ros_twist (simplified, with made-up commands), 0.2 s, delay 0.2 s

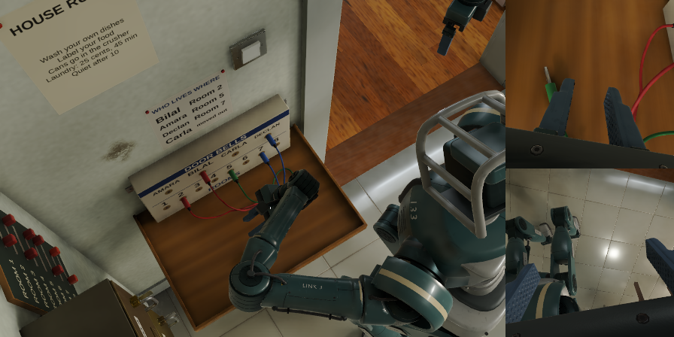R 247 -335 437, 0 0 -100, 0 -100 0, 110. L 452 217 96, 40 56 -72, 81 -58 -1, 32. Base. Camera 108 535 1536, 28 -29 -92, -82 -57 -7

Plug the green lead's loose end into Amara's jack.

right_twist: {linear: {x: 0.000, y: 0.000, z: 0.000}, angular: {x: 0.00, y: 0.00, z: 0.00}}
right_gripper: {position: 0.110}
left_twist: {linear: {x: -0.053, y: -0.023, z: -0.042}, angular: {x: 0.04, y: -0.04, z: 0.86}}
left_gripper: {position: 0.032}
cmd_vel: {linear: {x: 0.000, y: 0.000}, angular: {z: 0.00}}
